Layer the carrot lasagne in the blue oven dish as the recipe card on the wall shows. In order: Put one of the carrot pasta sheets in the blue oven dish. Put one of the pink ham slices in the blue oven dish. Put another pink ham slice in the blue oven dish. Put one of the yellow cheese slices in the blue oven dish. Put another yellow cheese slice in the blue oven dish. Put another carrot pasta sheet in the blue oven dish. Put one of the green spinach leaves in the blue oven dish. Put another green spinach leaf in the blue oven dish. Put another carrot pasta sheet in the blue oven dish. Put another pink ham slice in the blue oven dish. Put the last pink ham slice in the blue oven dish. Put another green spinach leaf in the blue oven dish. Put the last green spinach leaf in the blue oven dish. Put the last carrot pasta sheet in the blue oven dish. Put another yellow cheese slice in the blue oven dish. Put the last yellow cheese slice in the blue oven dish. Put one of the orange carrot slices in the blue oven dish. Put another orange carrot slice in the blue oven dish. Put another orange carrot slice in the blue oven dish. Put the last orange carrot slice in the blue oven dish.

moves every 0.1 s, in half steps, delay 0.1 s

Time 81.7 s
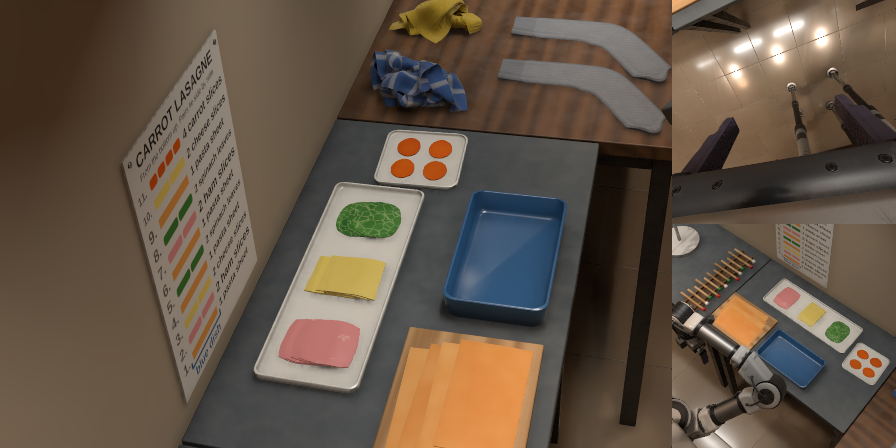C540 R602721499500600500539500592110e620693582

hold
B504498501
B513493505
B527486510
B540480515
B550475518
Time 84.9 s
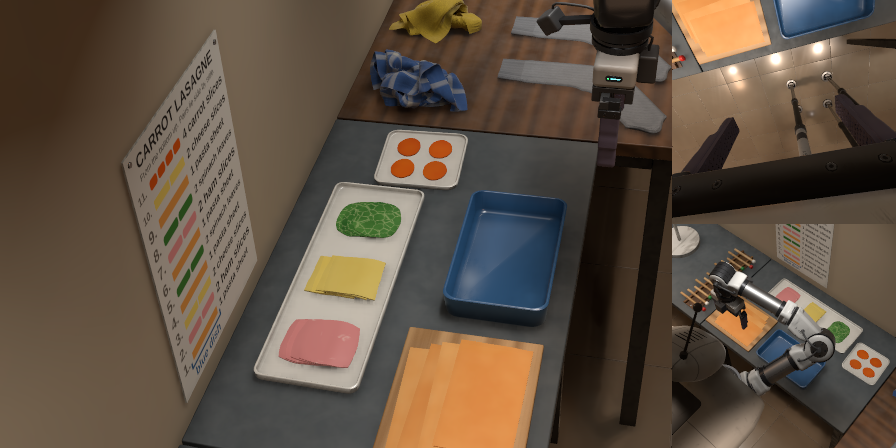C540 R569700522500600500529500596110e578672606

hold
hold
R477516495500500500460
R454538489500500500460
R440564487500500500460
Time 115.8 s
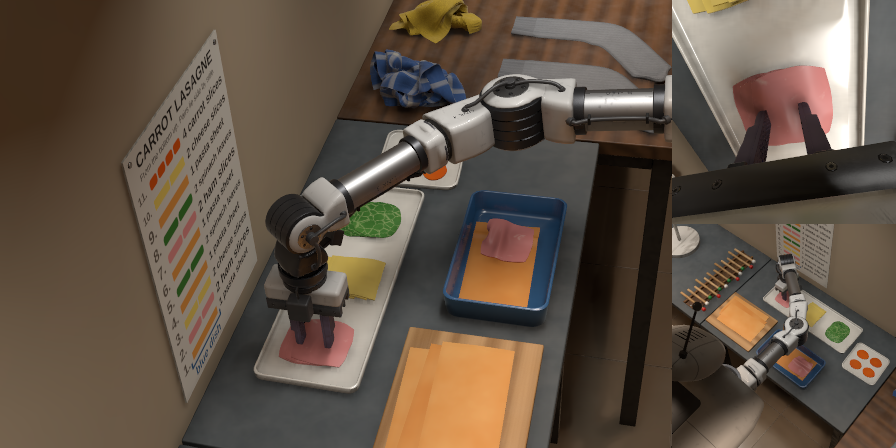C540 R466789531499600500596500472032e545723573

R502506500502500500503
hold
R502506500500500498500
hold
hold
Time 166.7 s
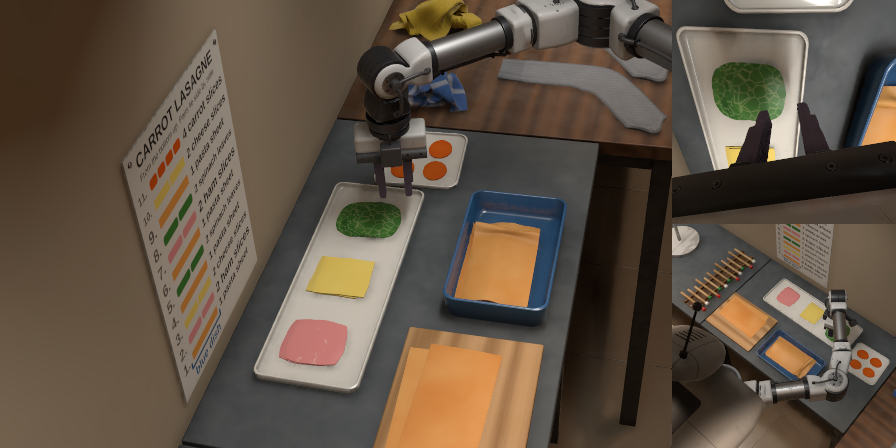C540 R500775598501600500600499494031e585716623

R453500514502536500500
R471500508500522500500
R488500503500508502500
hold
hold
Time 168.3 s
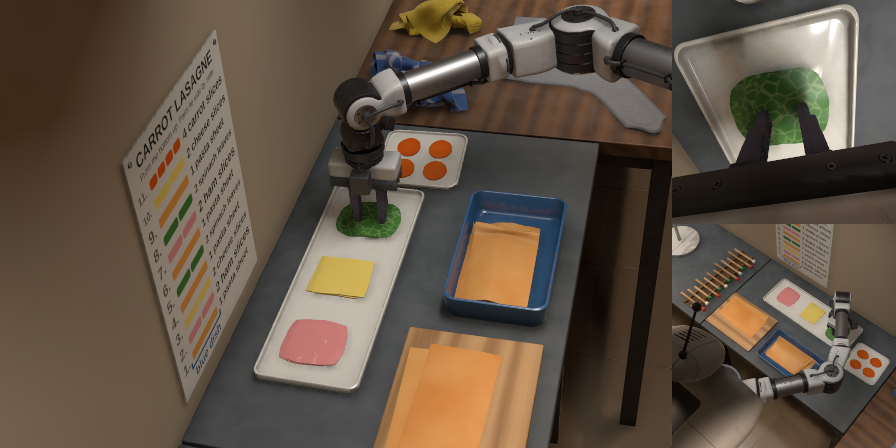C540 R490790600499600500597501474031e577723618

R500504500
R500504500500500498490
R500504500500500498490
R500506500500500500490
R502506500500500500490
R502504500500500498490
R502504500500500498490
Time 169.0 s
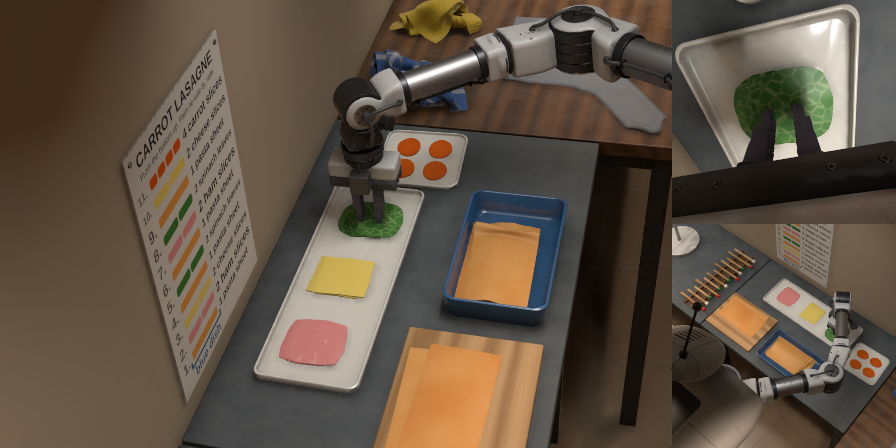C540 R490790600499600500597501474021e577723618

R502506498500500498492
R502504498500500500494
R502504500500500500494
R500504500500500498495
R500504500
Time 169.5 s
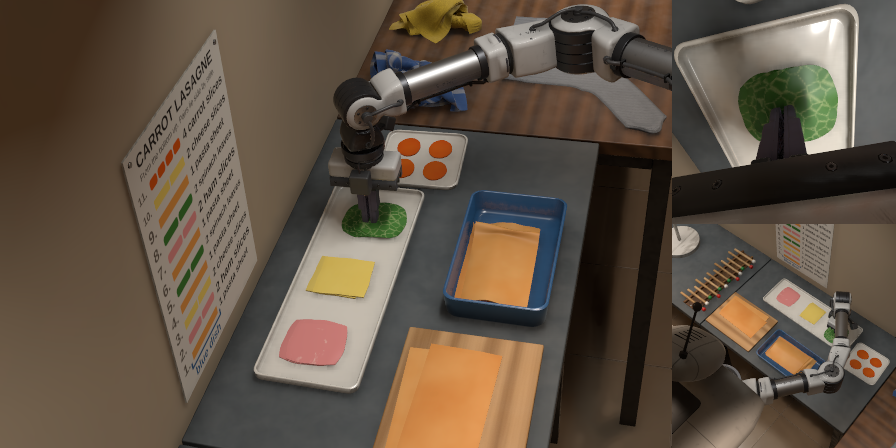C540 R490790600499600500597501474001e577723618

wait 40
R502502500
R502500500
R500500500
hold
hold
hold
R500468500e504490503
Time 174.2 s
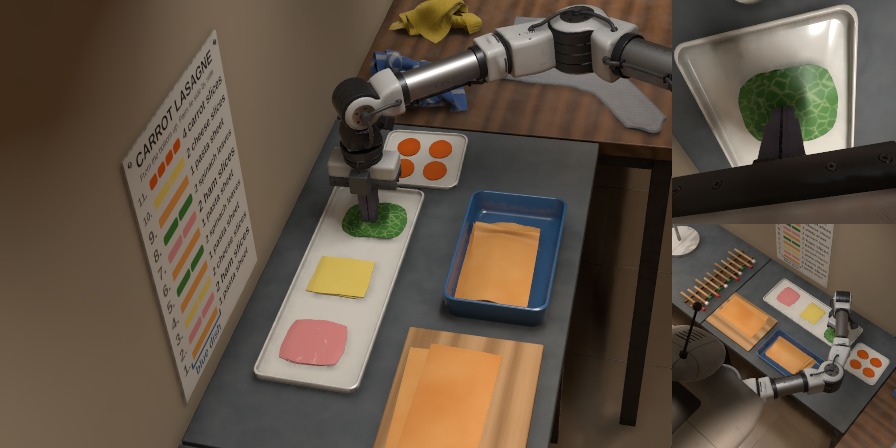C540 R490790600500600500597500474001e577722617

R500438500500500500530e505474505
R500422500e505464505
R500428500e500468502
R498456500e498480504
hold
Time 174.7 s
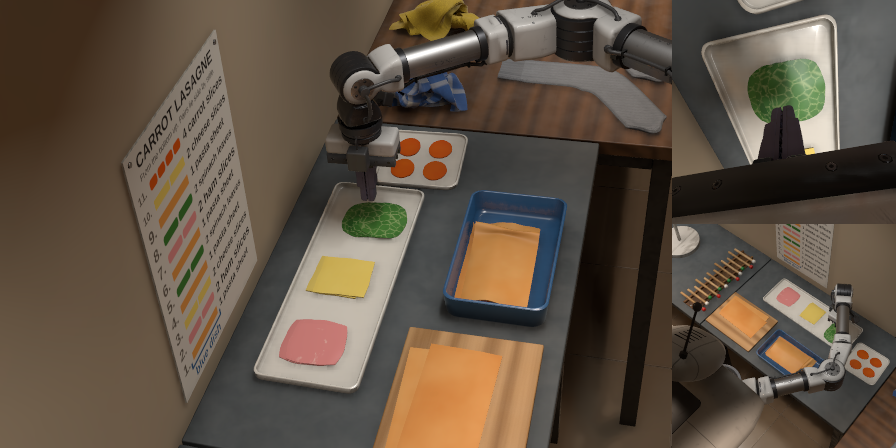C540 R490775600500600500597500474001e577716618

R500500500
hold
hold
hold
hold
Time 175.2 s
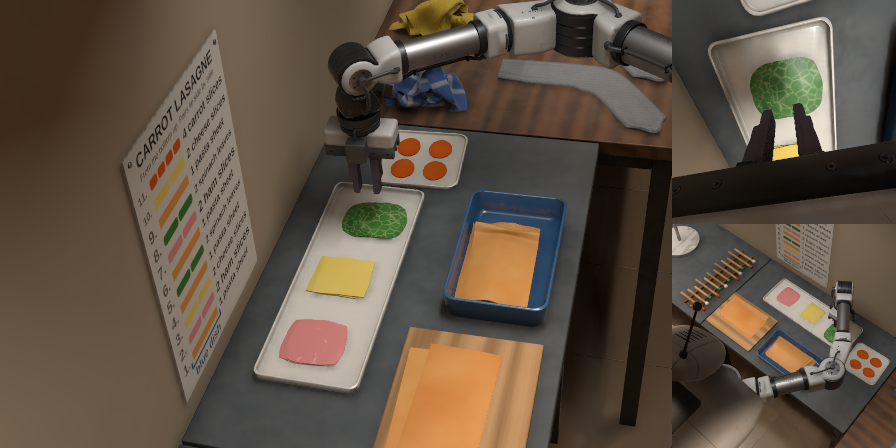C540 R490774600500600500597500474029e577716618

hold
R510526499
R518550496
R518566496
R510564497
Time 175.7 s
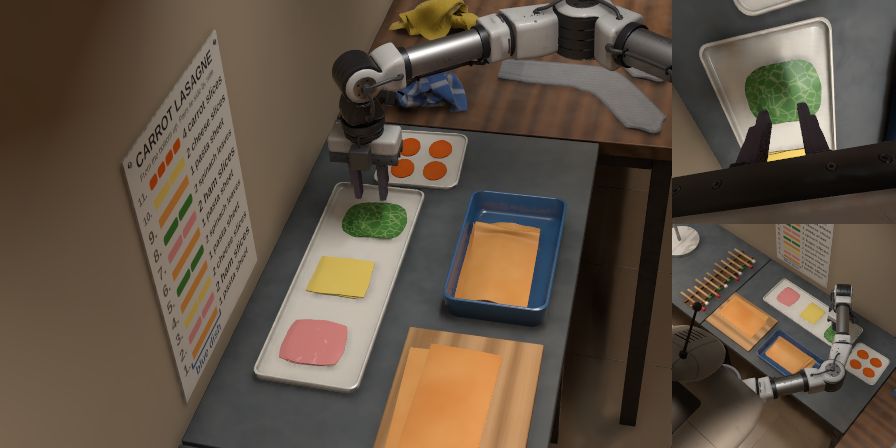C540 R492779599501600500597499475031e578718619

R506554497
R502536500
R500518500
hold
hold
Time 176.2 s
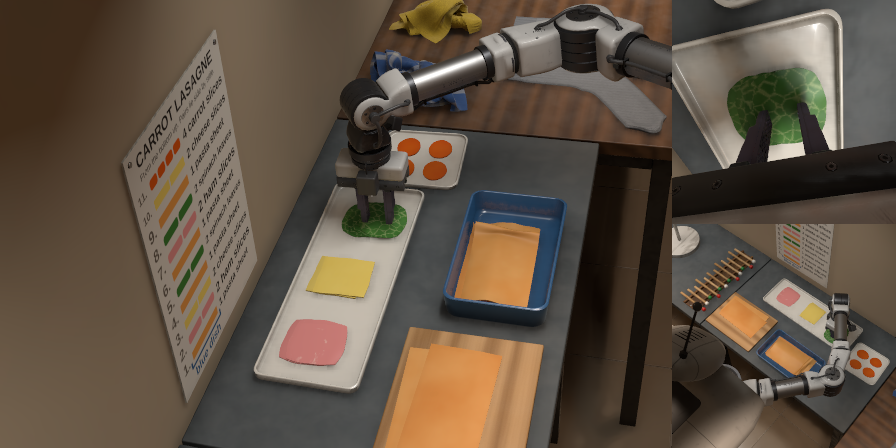C540 R493790599500600500597500474031e579723619

hold
R502506500500500500490
R502506500500500500490
R500506500500500498490
hold
R502506500500500498490
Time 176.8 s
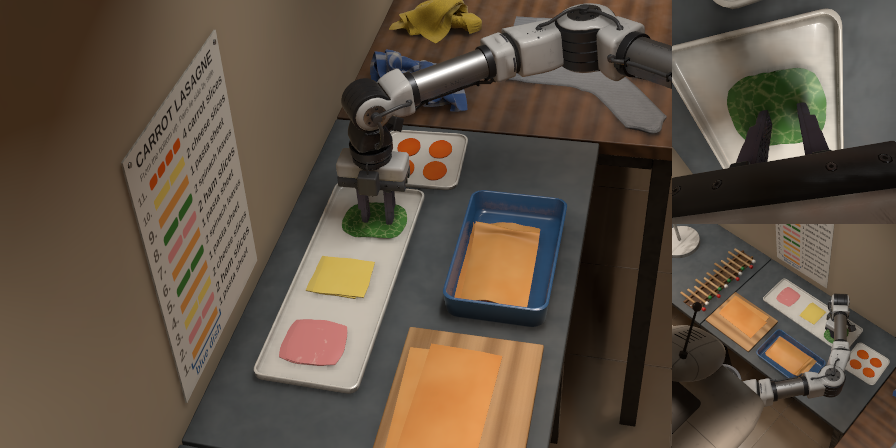C540 R493790599499600500597501474024e580723619

R502506500500500500490
R502506500500500498490
R502506500500500498490
hold
R502506500500500498494
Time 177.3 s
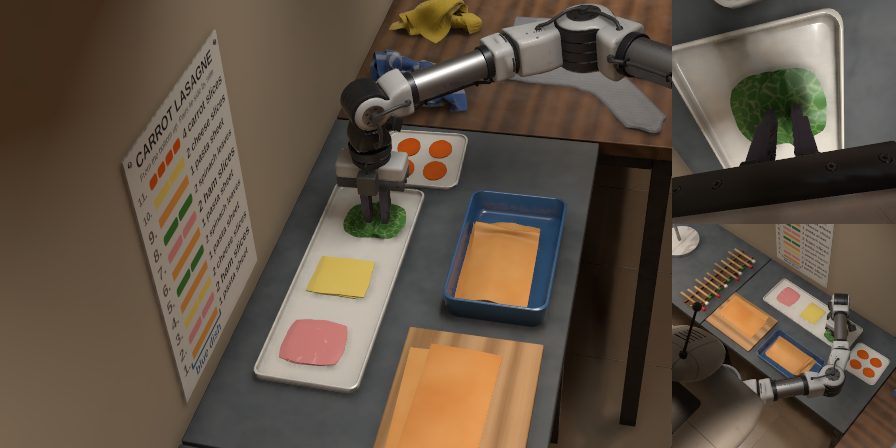C540 R493790599500600500597500474011e580723619

R502506500500500498494
R502506500500500498494
hold
hold
hold
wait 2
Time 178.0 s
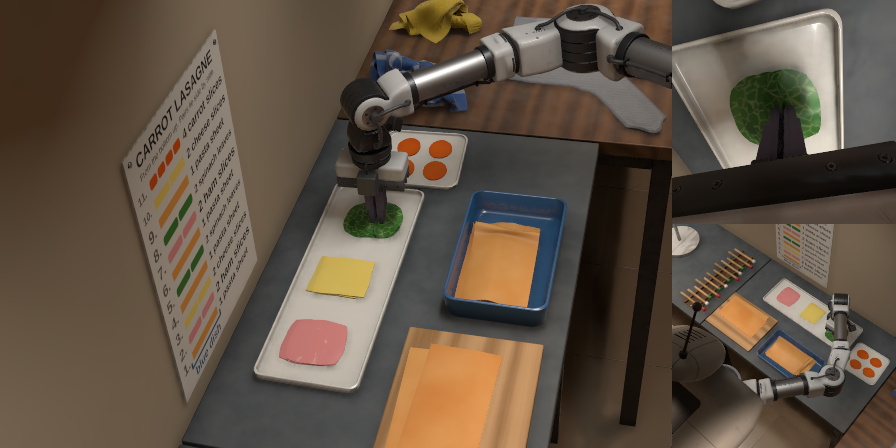C540 R493790599500600500597500474003e579723619

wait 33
R502504500
R502502500
R500498500
hold
hold
R508474499
R517444494
R531420486
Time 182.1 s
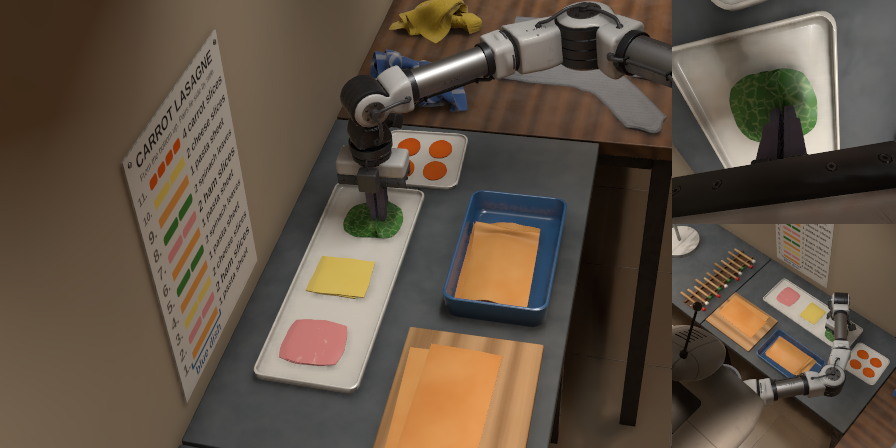C540 R495784599500600500597500474003e581720621

R543416473500502502500
R557436455
R569460437
R576482427e530498517
R577492422500502500500
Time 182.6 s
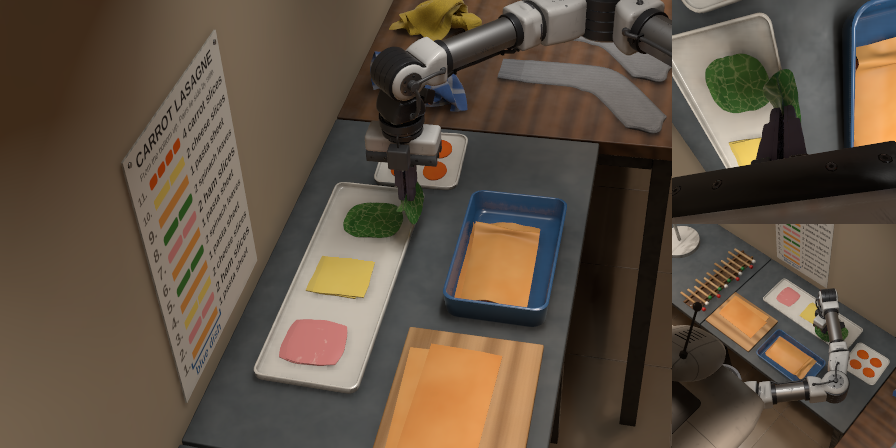C540 R508771588499600500596501473003e588714625

R579500420
R579500418
R579504418500502498500
R577508420
R574518427500502500500
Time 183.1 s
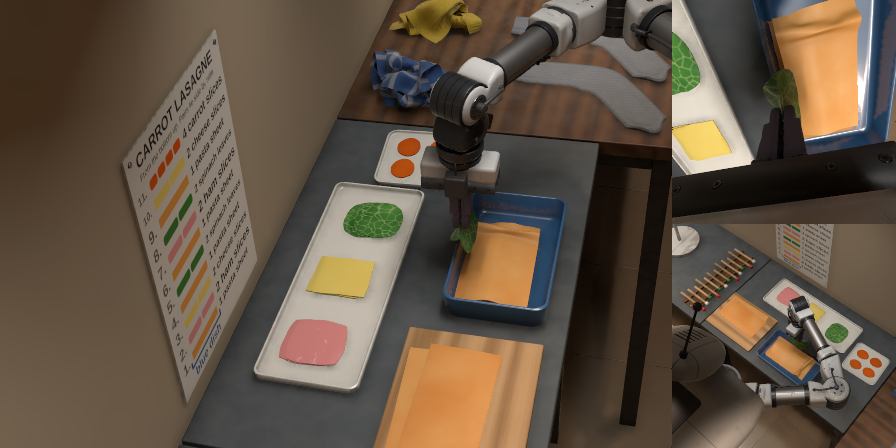C540 R528771567500600501596500472003e593714628

R569524435e498520498
R554524449
R538518463
R520510482
hold
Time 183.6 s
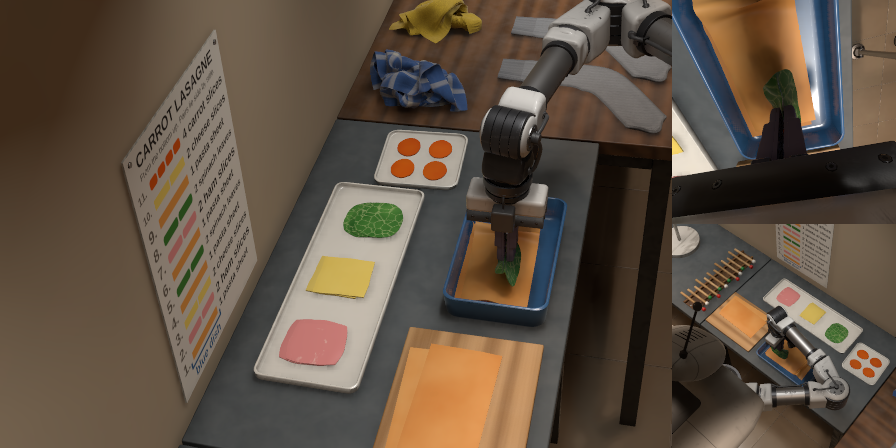C540 R542776553500600501596500471003e592717627

hold
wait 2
R500502500
R496512500
R492522503
R477522507
